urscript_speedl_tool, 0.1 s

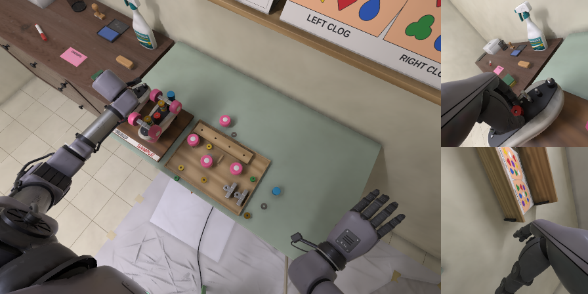R 369 570 44, 82 44 37, 18 -80 57, 96, tips 15 -12 123, 26 105 124, 5 106 125, -16 106 122, -40 102 103. L -379 730 496, 0 100 0, 58 0 -81, 19, tips 15 -27 124, 22 -60 126, 5 -61 126, -11 -40 61, -27 -38 56. Base. Head 33 69. Camera 869, 0 93 36, 100 0 0

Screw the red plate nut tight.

speedl(in_tool([0.000, 0.000, 0.000, 0.00, 0.00, 0.00]), a=5) # right
rq_move(0) # right
set_thumb([0.000, 0.000, 0.000]) # right
set_index([0.000, 0.000, 0.000]) # right
set_middle([0.000, 0.000, 0.000]) # right
set_ring([0.000, 0.000, 0.000]) # right
set_little([0.000, 0.000, 0.000]) # right
speedl(in_tool([0.005, 0.001, 0.000, -0.02, 0.03, 1.62]), a=5) # left
rq_move(246) # left
set_thumb([0.001, -0.027, -0.009]) # left
set_index([0.000, 0.000, 0.000]) # left
set_middle([0.000, 0.000, 0.000]) # left
set_ring([0.000, 0.000, -0.018]) # left
set_little([0.000, 0.000, 0.000]) # left
set_base([0.000, 0.000, 0.00])
set_head([0.00, 0.00])
